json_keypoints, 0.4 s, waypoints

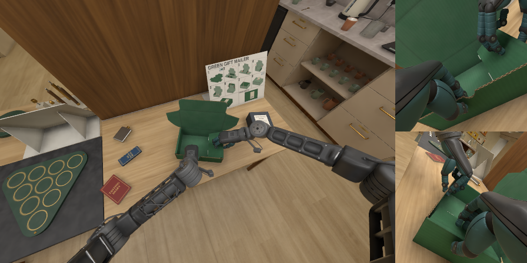R 511 -125 857, 1 18 -98, 11 98 19, 31, tips 15 25 124, 24 69 125, 6 72 126, -10 41 66. L 460 17 843, 12 0 -99, -99 -1 -12, 0, tips 14 -37 124, 24 -48 125, 5 -50 125, -10 -43 55. Base. Head 0 60. Camera 227 0 1505, 50 0 -87, 0 -100 0
{"right": {"points": [509.0, -146.8, 974.8, 507.8, -149.5, 852.1, 513.3, -99.6, 861.6], "thumb": [15.0, 24.6, 124.1], "index": [23.5, 69.1, 125.1], "middle": [6.3, 72.3, 126.0], "ring": [-9.8, 40.5, 66.1]}, "left": {"points": [446.0, 16.9, 961.7, 450.1, 16.6, 841.4, 470.0, 16.9, 843.7], "thumb": [13.6, -37.2, 123.6], "index": [23.8, -47.6, 124.8], "middle": [5.0, -49.9, 124.5], "ring": [-10.4, -43.5, 55.5]}, "base": [0.0, 0.0, 0.000], "head": [0.000, 1.047]}

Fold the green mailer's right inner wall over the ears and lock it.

{"right": {"points": [514.4, -111.4, 956.6, 509.5, -148.9, 840.1, 514.5, -100.2, 834.6], "thumb": [15.1, 24.7, 124.1], "index": [23.5, 68.9, 125.1], "middle": [6.4, 68.7, 125.7], "ring": [-9.8, 40.5, 66.2]}, "left": {"points": [444.0, 17.6, 951.8, 446.6, 17.9, 831.4, 467.0, 18.2, 833.6], "thumb": [19.5, -68.4, 109.3], "index": [18.8, -32.9, 117.6], "middle": [5.0, -35.6, 116.4], "ring": [-10.4, -43.1, 55.4]}, "head": [-0.002, 1.047]}
